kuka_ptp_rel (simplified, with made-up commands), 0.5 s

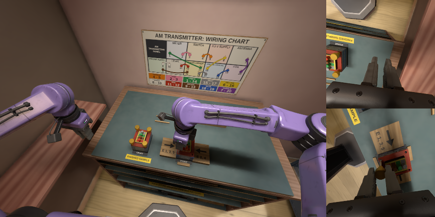R joints 93 32 89 117 -53 -108 -136, 386 -42 161, -1 0 -100, 97 -24 -1, 23. L joints 136 90 53 131 -44 -119 76, 370 340 202, 0 0 -100, 10 100 0, 17. Torso joints 762. Base. Head 5 48. Camera 129 7 662, 67 6 -74, 9 -100 0

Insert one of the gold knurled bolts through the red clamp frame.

R: PTP_REL {A1 -5.66, A2 -0.31, A3 -1.39, A4 -0.58, A5 -7.42, A6 2.36, A7 -1.18}
R: GRIP(0.0)
L: PTP_REL {A1 -0.07, A2 0.07, A3 -0.06, A4 0.06, A5 -0.19, A6 0.12, A7 -0.06}
SET_torso({t1 0.8})
